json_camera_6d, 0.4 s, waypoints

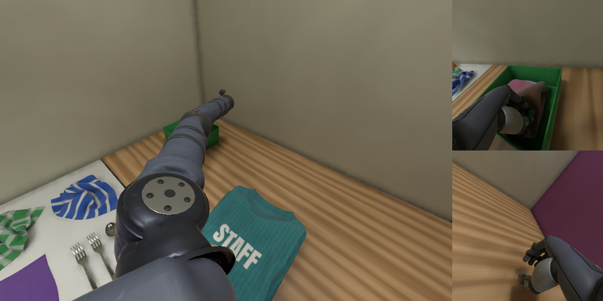R 474 539 175, 24 70 67, 91 -40 8, 22, tips 15 28 124, 21 66 125, 4 66 125, -12 66 121, -28 68 110. L -104 -123 961, 0 51 86, 100 1 -1, 0, tips 14 -44 123, 21 -54 126, 4 -55 126, -13 -56 122, -29 -59 110. Base. Head 63 39. Camera 601, 0 -78 -63
{"right": {"position": [0.474, 0.539, 0.175], "rotation": [-0.326, -0.593, 0.736, 0.914, -0.398, 0.084], "gripper": 0.022, "thumb": [0.015, 0.028, 0.124], "index": [0.021, 0.066, 0.125], "middle": [0.004, 0.066, 0.125], "ring": [-0.012, 0.066, 0.121], "little": [-0.028, 0.068, 0.110]}, "left": {"position": [-0.104, -0.123, 0.961], "rotation": [0.010, -0.858, 0.513, 1.000, 0.008, -0.007], "gripper": 0.000, "thumb": [0.014, -0.044, 0.123], "index": [0.021, -0.054, 0.126], "middle": [0.004, -0.055, 0.126], "ring": [-0.013, -0.056, 0.122], "little": [-0.029, -0.059, 0.110]}, "base": [0.000, 0.000, 0.000], "head": [1.100, 0.681]}

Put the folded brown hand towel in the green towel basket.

{"right": {"position": [0.474, 0.539, 0.175], "rotation": [-0.326, -0.594, 0.736, 0.914, -0.398, 0.084], "gripper": 0.022, "thumb": [0.015, 0.028, 0.124], "index": [0.021, 0.066, 0.125], "middle": [0.004, 0.066, 0.125], "ring": [-0.013, 0.066, 0.121], "little": [-0.028, 0.068, 0.110]}, "left": {"position": [-0.099, -0.150, 0.936], "rotation": [0.040, -0.860, 0.508, 0.992, 0.095, 0.082], "gripper": 0.030, "thumb": [0.015, -0.024, 0.124], "index": [0.021, -0.069, 0.126], "middle": [0.004, -0.070, 0.126], "ring": [-0.013, -0.070, 0.122], "little": [-0.027, -0.072, 0.109]}, "base": [0.000, 0.000, 0.000], "head": [1.099, 0.681]}
